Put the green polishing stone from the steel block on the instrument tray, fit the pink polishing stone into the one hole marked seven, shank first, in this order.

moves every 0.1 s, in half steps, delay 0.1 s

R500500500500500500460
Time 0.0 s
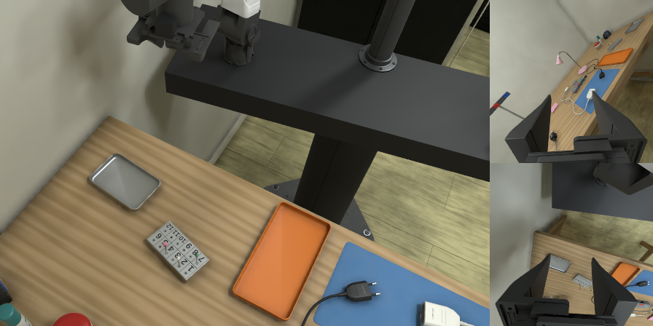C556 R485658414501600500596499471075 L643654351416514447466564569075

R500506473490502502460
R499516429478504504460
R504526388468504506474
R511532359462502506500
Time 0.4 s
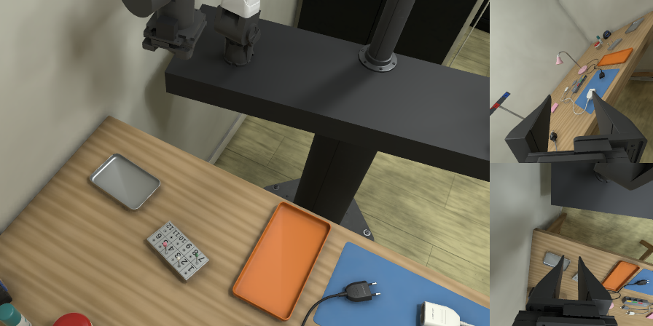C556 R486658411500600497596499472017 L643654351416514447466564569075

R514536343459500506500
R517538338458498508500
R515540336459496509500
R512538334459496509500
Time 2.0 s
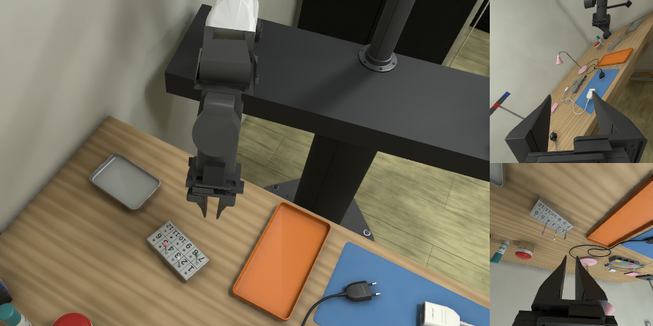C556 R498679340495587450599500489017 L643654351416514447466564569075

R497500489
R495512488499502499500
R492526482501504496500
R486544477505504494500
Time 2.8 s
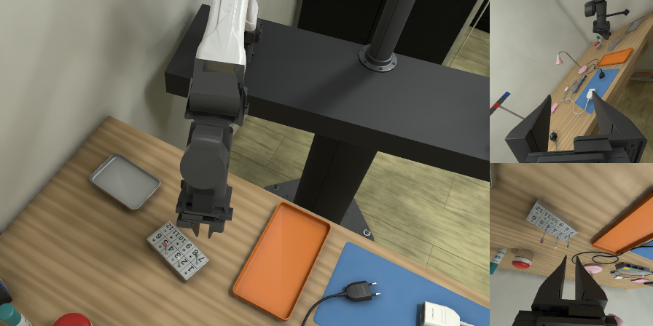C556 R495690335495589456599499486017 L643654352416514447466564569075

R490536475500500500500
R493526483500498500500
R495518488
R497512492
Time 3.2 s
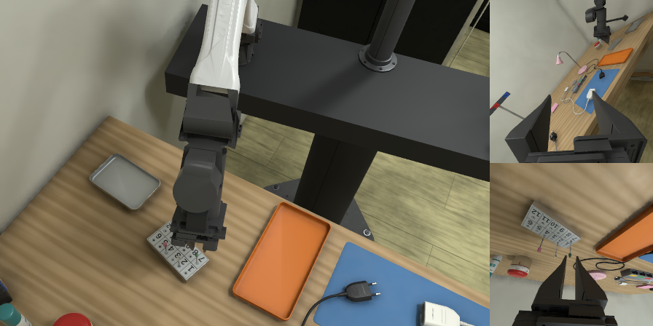C556 R493695333495590457599499485017 L643654351416514447466564569075

hold
hold
hold
R498508496
R500512494
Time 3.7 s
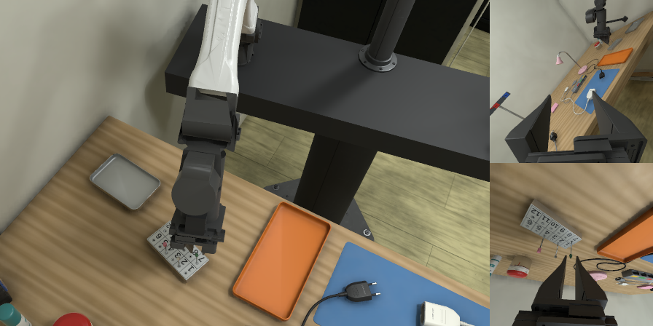C556 R493695332495590457599499486017 L643654351416514447466564569075

R498516496
R498518496
R498516496
R498514496499498499500
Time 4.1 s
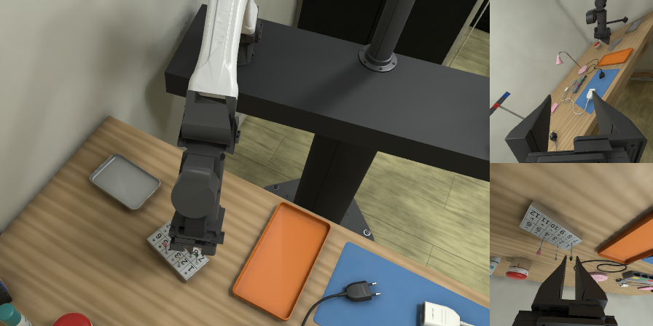C556 R493697332495590457599499485017 L643654351416514447466564569075

hold
hold
hold
R501504499
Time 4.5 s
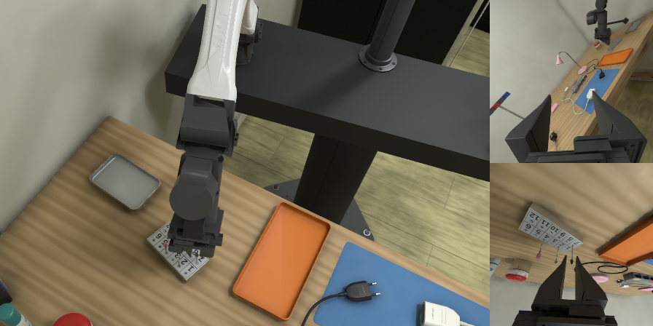C556 R493698332495590457599499485017 L643654351416514447466564569075

hold
R501504499500498500492
hold
hold
hold
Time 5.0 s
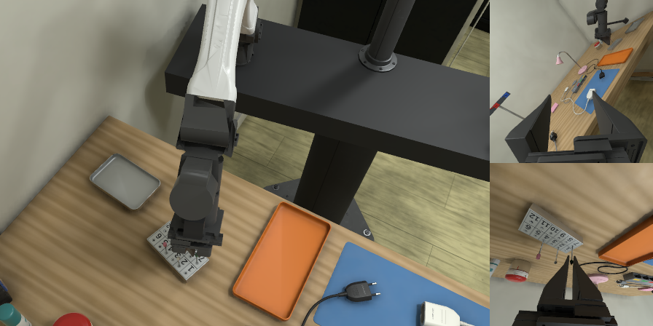C556 R493698332495590457599499486008 L643654352416514447466564569075

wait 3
R500502497500498500503
R500502497500498500503
R500502497500498500496
hold
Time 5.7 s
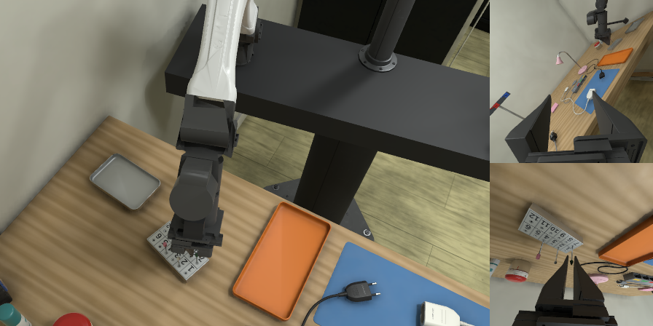C556 R493698332495590457599499485008 L643654352416514447466564569075

hold
R501502499500498500497
hold
hold
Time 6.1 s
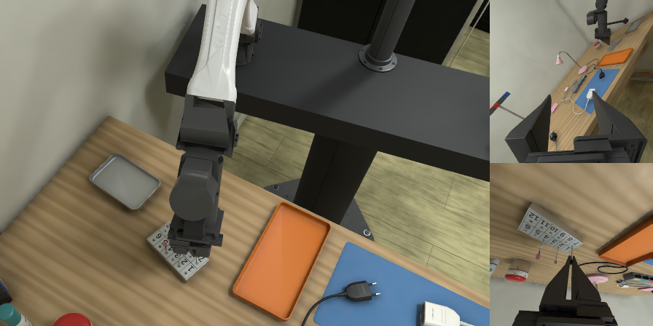C556 R493698332495590457599498486004 L643654352416514447466564569075

R500502500500500500507
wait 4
R500498503501498499500
R500494508504498498500
R502488507
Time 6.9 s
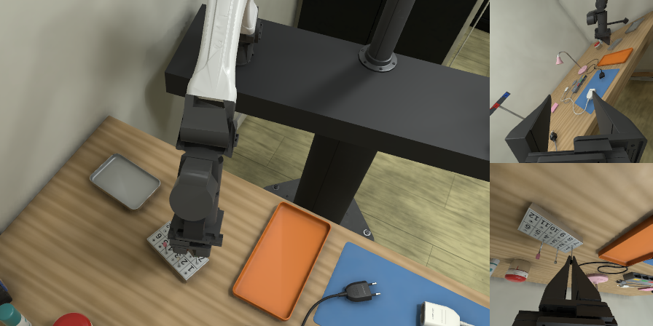C556 R493698332495590457599498485005 L643654352416514447466564569075

R502482504501498499500
R502480504
R500480503
R501484501500500500500
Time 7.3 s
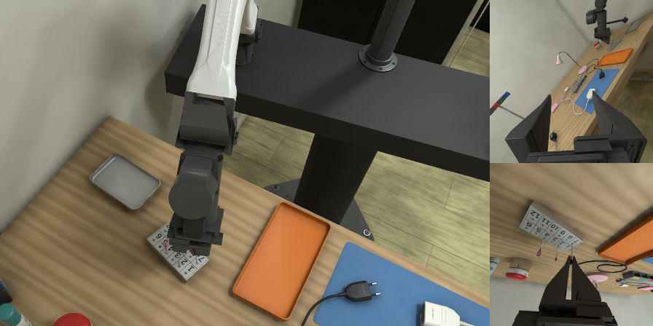C556 R493696332495590457599498486005 L643654352416514447466564569075

hold
hold
hold
R504492514506498500500
R504486522508496500500
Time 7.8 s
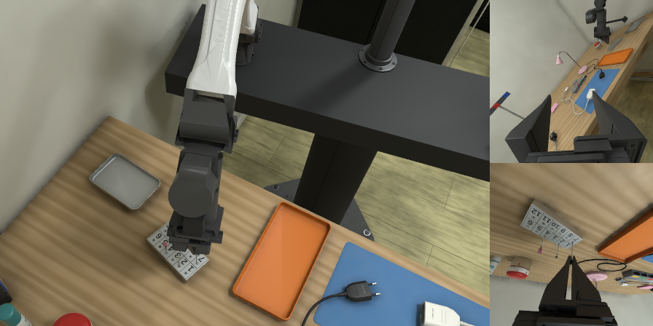C556 R493696332495590457599498486005 L643654352416514447466564569075

R500468524506488500500
R487454526503478500500
R467456546503472500500
R446470572507468498500
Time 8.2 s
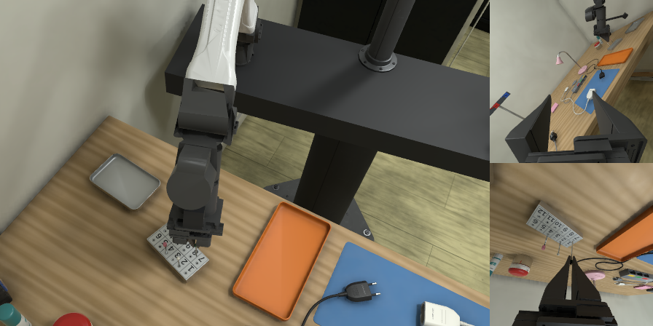C556 R491690335497590458600499491005 L643654352416514447466564569075

R432488603513466498500
R424498620517462496500
R422500626517460496500
R419500623515460495500
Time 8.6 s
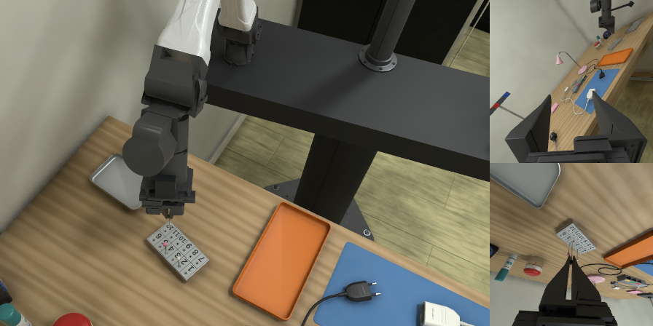C556 R480689347501592462600499500005 L643654351416514447466564569075

R419502615511462497500
R419504602505468497500
R422508594
R424514585499484499500
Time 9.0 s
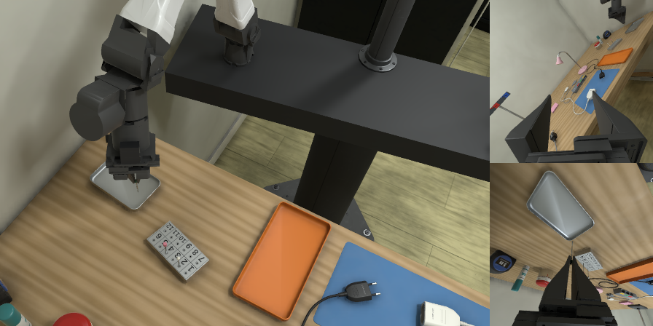C556 R466689364506594467599498511005 L643654352416514447466564569075

R439516574499490499500
R455516562501496499500
R475510540
hold
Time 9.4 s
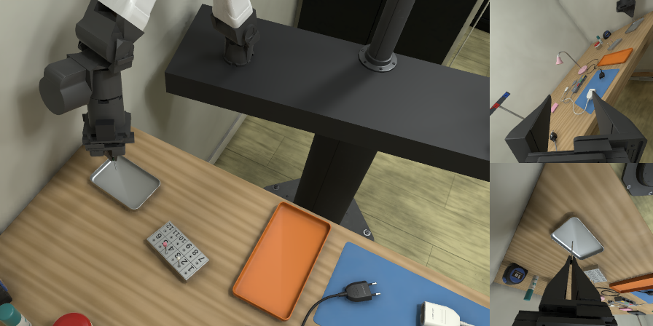C556 R455692376507595469599497512005 L643654352416514447466564569075

hold
hold
R508506491494498495509
R513514482491500492500
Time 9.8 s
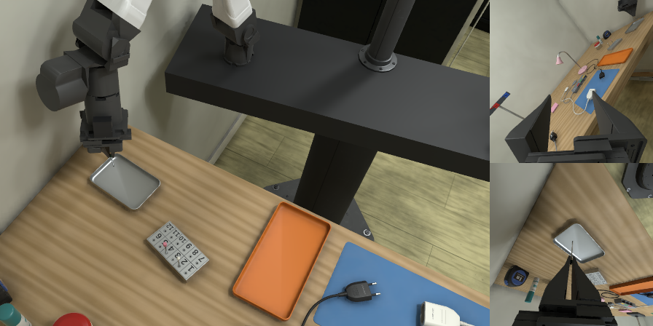C556 R455693377507595469599497513005 L643654352416514447466564569075

R520526483492500491500
R522534485495502490500
R517534478497504495500
R510530468499504499500
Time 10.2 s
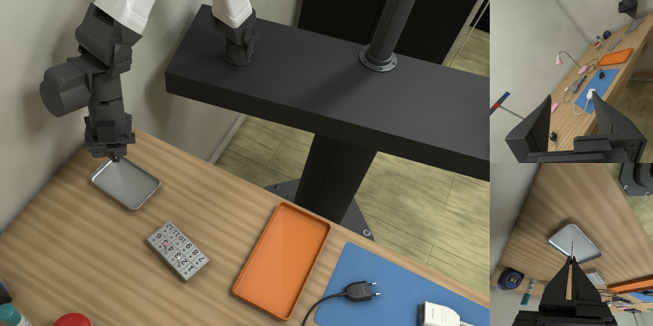C556 R458697376511594468599493513005 L643654352416514447466564569075

R503528460
R502530462499502501500
R503532470500502500509
R504532477
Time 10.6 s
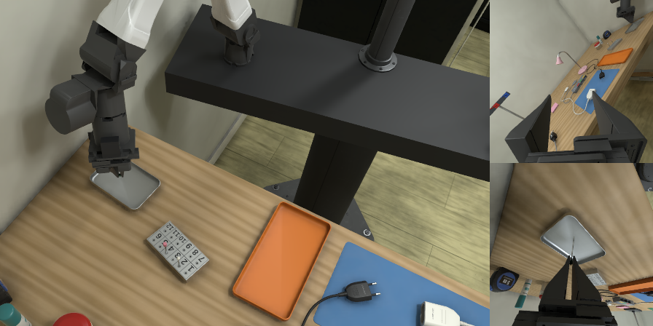C556 R459701371512594467599493514005 L643654352416514447466564569075

R502532483
R499530486501502501500
R501526490
R500522494501502501512
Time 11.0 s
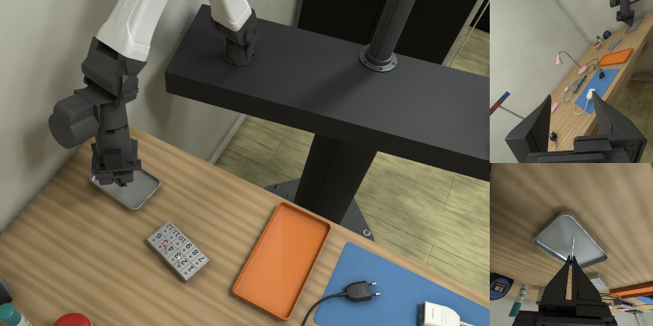C556 R460705369513594468599492514005 L643654352416514447466564569075

R500516497
hold
hold
hold
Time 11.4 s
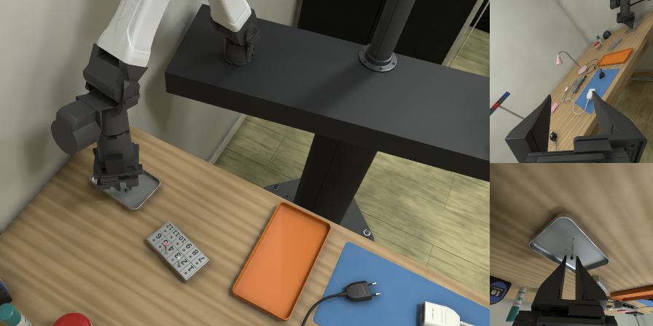C556 R460707368512594468599492514017 L643654352416514447466564569075

hold
R494482519509492508500
R492456530515480519500
R501424514516460536500
R512400487510442552500
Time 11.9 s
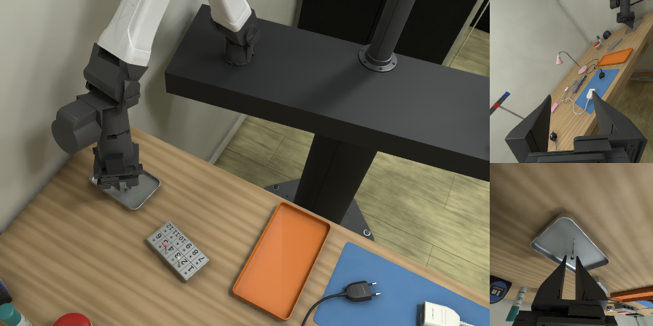C556 R460704369510595470598495517017 L643654352416514447466564569075

R528404463510428560500
R536418451512422564500
R537444450519420566500
R537466453525420565500
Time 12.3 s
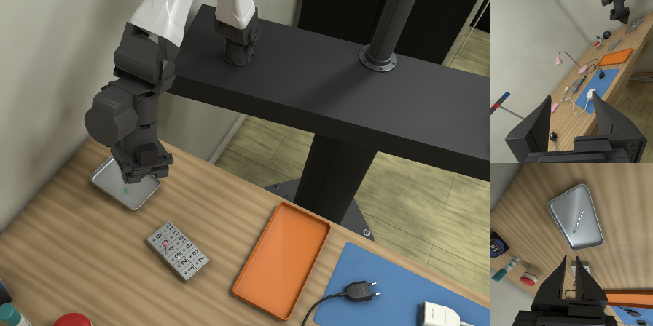C556 R465692364496596471588517544017 L643654352416514447466564569075

R535476458530420565500
R536482460533420565500
R539488462540418563500
R540490464547418561500
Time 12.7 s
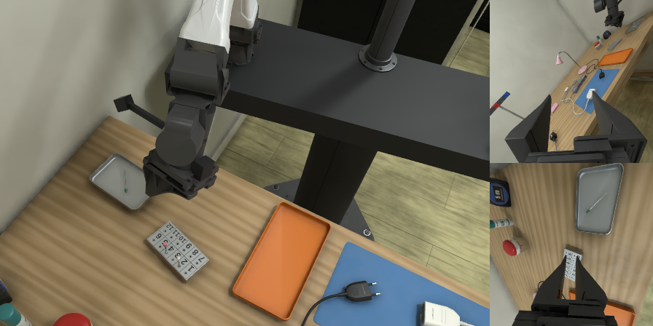C556 R474688356480595476557532576017 L643654352416514447466564569075

R539492465551420559500
R542492465556420558500
R545492462555424552500
R550494459554430548500
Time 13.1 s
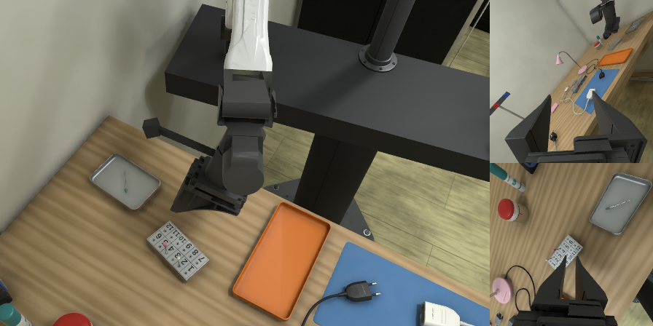C556 R484688348461591484509522597017 L643654352416514447466564569075

R543496461545440540500
R536498468537452533500
R523498477528466525500
R515498484519476517500
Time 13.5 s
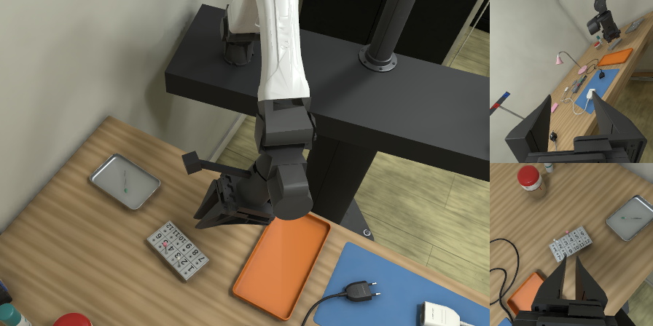C556 R491688342451586487481504598017 L643654352416514447466564569075

R505498491513486512500
R500496497
hold
hold
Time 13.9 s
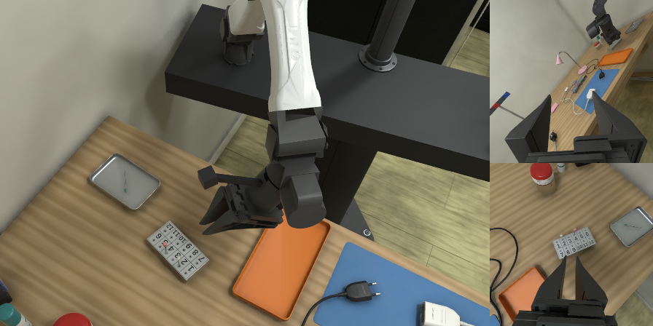C556 R494688339447584488472496596017 L643654352416514447466564569075

R476498484499496513500
R456502471497494519500
R441518466497494521500
R432532471498496517500
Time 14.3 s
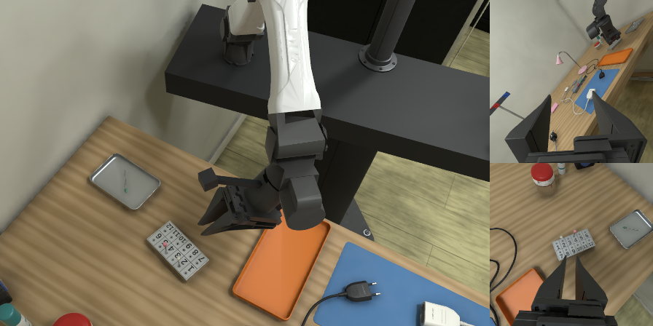C556 R492688339445582489472494596017 L643654352416514447466564569075

R442544481501498511500
R453546487
R465538491500498503500
R474530490500498503500
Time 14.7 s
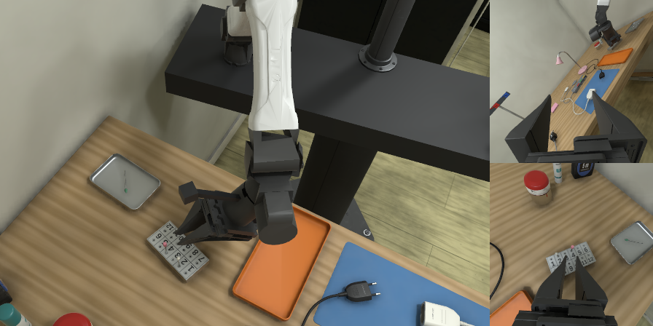C556 R482695337440579490472491596017 L643654352416514447466564569075

R481520491
R487516494501498501500
hold
hold
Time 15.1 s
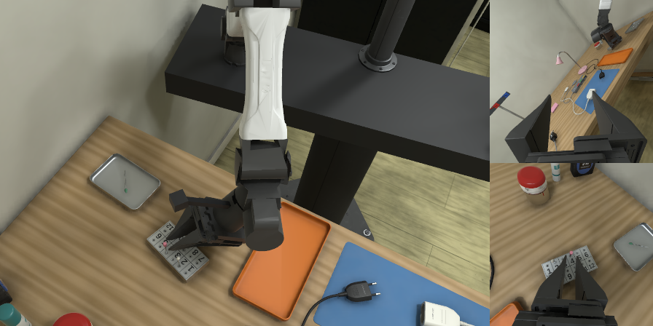C556 R479698336440579490472491596017 L643654352416514447466564569075

R497504497
hold
R497504497499500501500
R494508495
R493512493496502502500
